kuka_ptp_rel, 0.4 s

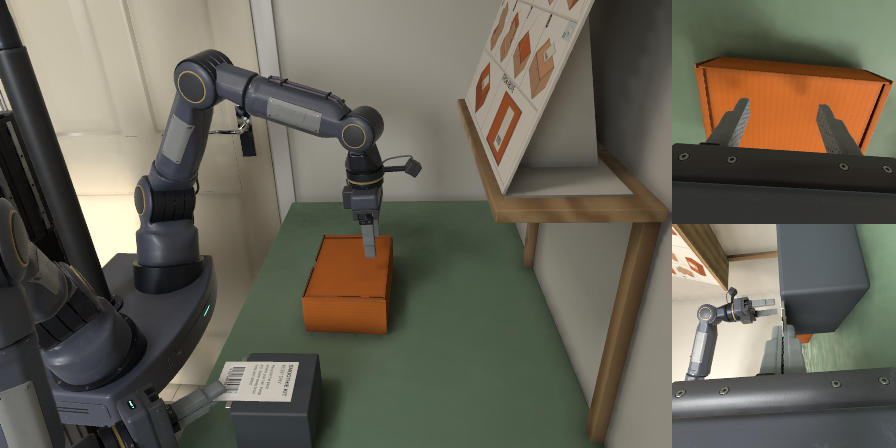R joints 38 32 -27 125 74 96 -84, 359 -286 75, 67 75 0, 1 0 -100, 0. L joints -41 45 -35 71 4 72 12, 551 72 124, 5 0 -100, 0 -100 0, 70. Torso joints 403. Base. Camera 647 -762 603, -17 87 -46, 99 16 -7

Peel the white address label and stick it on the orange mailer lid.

R: PTP_REL {A1 -1.05, A2 -3.36, A3 -0.28, A4 0.82, A5 -0.23, A6 -0.40, A7 2.64}
R: GRIP(0.0)
L: PTP_REL {A1 -0.02, A2 -0.03, A3 -0.01, A4 0.05, A5 -0.01, A6 -0.02, A7 0.00}
